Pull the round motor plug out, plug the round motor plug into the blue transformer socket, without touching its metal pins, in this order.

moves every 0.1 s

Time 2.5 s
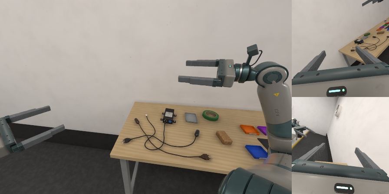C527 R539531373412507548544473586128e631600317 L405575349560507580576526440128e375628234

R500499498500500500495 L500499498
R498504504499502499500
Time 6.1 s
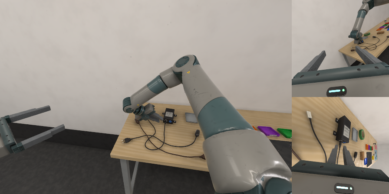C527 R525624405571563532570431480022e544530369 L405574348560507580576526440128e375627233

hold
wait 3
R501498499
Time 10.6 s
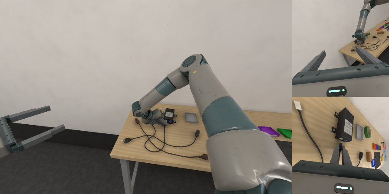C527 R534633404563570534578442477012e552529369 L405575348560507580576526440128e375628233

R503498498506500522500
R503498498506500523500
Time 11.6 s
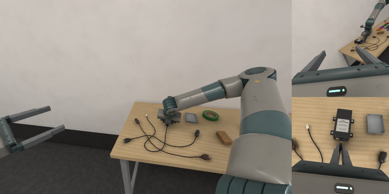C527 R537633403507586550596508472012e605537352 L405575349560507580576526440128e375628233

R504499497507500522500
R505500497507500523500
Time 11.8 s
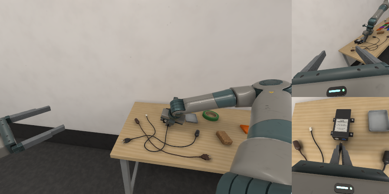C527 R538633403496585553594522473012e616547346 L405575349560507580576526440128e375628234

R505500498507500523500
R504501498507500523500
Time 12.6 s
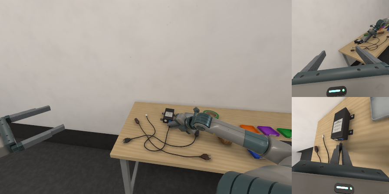C527 R539633403456563565569569480012e636596309 L405574349560507580576526440128e374627234

R501498501503500508500
R501498502
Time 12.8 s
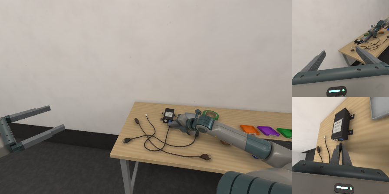C527 R540633403454559566566573481012e637600306 L405574349560507580576526440128e374627234

R501499503
R501499502
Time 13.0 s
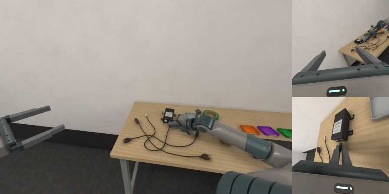C527 R540633404453559566566573481012e637600305 L405574349560507580576526440128e375627234

R501499502
hold
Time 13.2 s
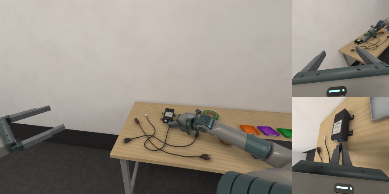C527 R540633404453559566566573481012e637600306 L405574349560507580576526440128e375627234

hold
R500498500
hold
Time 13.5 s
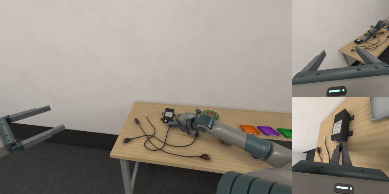C527 R540633404453559566566573481012e637600306 L405574349560507580576526440128e375627234

hold
hold
R500498500
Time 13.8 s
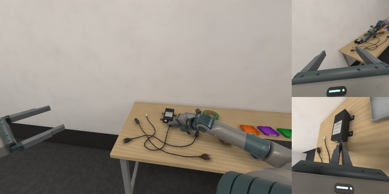C527 R540633404453559566566573481012e637600306 L405574349560507580576526440128e374627234

R500498501e500496503
R500498502e500497503
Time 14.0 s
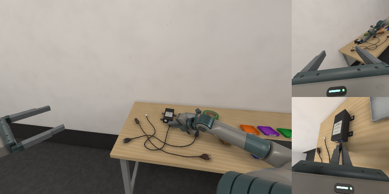C527 R540633405453559566566573481012e637599306 L405575349560507580576526440128e374627234

R501498502e500496503
R501499502e500497503
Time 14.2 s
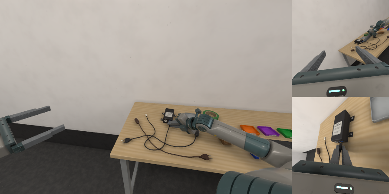C527 R540633405453559566566573481012e637599307 L405575349560507580576526440128e375628234

R501498503e500497504
R501499503e500498504
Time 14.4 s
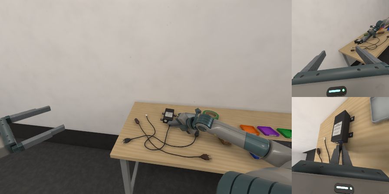C527 R540633406453559566566573481012e637599307 L405575349560507580576526440128e375628234

R502498503e500498503
Re499498503
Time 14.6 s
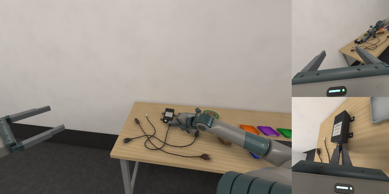C527 R541633406453559565566573481012e637598307 L405575349560507580576526440128e375628234

R501498501501501500500
R501498501
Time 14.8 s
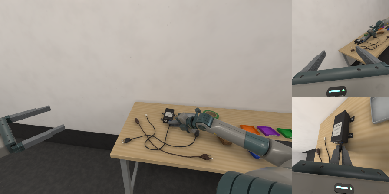C527 R541633407453560565566573481012e637598307 L405575349560507580576526440128e375628234

hold
hold
R502498503
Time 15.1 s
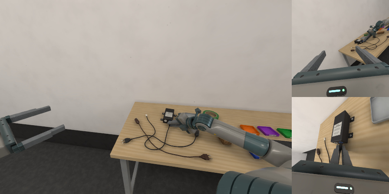C527 R541633407453559566565573481012e637599307 L405575349560507580576526440128e375628234

R503498506
R503498508
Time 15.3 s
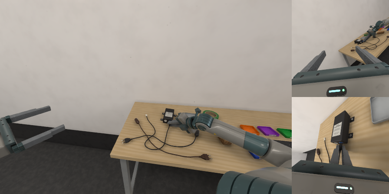C527 R541633407453559565565573481012e637598308 L405575349560507580576526440128e375628234

R504498509
R504498509
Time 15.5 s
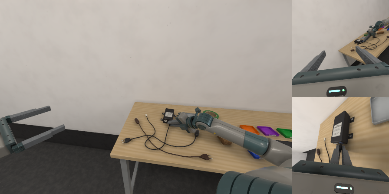C527 R541633408453560565565573481012e637598309 L405575349560507580576526440128e375628234

R504498509
R502498505
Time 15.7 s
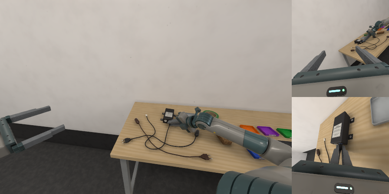C527 R541633409453560565566573481012e637597309 L405575349560507580576526440128e375628234

R501498501 L500499499
R500498499
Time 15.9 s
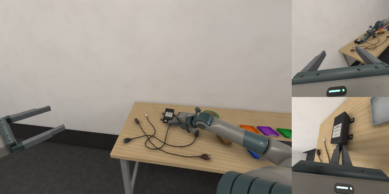C527 R541633409453560565565573481012e637598309 L405575349560507580576526440128e375628234

R500498497e500501499
hold
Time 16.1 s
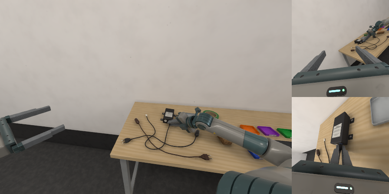C527 R541633408453559566565573481012e637598308 L405575349560507580576526440128e375628234

hold
hold
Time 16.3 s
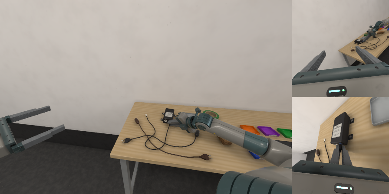C527 R541633408453559566565573481012e637598308 L405575349560507580576526440128e375628234

R500498498
R500498499500500500510 L500499498
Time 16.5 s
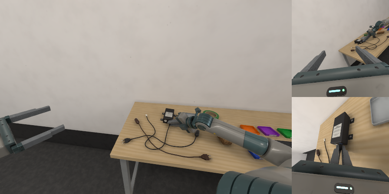C527 R541633408453559566565573481017e637598308 L405575349560507580576526440128e375628233

hold
R501497498
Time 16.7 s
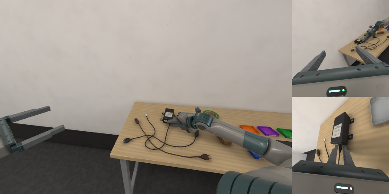C527 R541633408453559566565573481022e637598308 L405575349560507580576526440128e375628234

R505493493
R509486486500500499527
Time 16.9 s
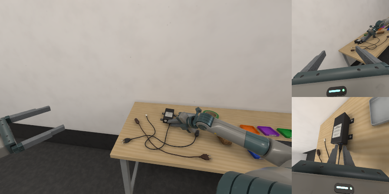C527 R542632407453559566565573481037e637598307 L405575349560507580576526440128e375628233

R516474477499500497500
R521465470498500493540e511489483
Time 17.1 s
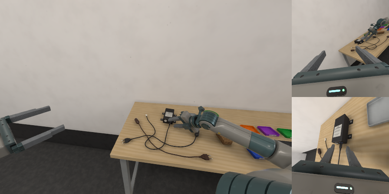C527 R545628403455560566567572480064e638598304 L405575349560507580576526440128e375628234

R523457469497500488540
R521455472495500484540e503483509
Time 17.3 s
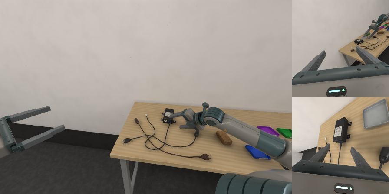C527 R549620398459565565572566479104e640596302 L405575349560507580576526440128e374628234

R516459478495500485539e500486516
R511466484497500489500
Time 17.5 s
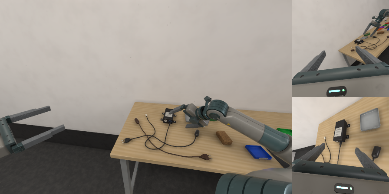C527 R552613395465570563577559477128e640593304 L405575349560507580576526440128e375628234

R507478490
hold
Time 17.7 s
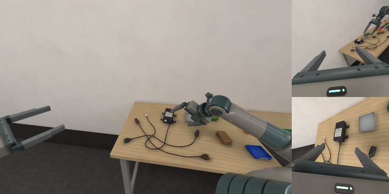C527 R553610393467571562579557477128e640592305 L405575349560507580576526440128e375628234

hold
hold
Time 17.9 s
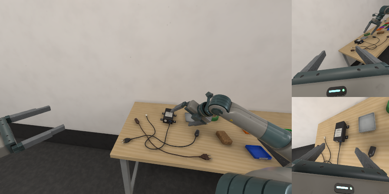C527 R553610393467571562579556477128e640591306 L405575349560507580576526440128e375628234

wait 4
R499498499
hold
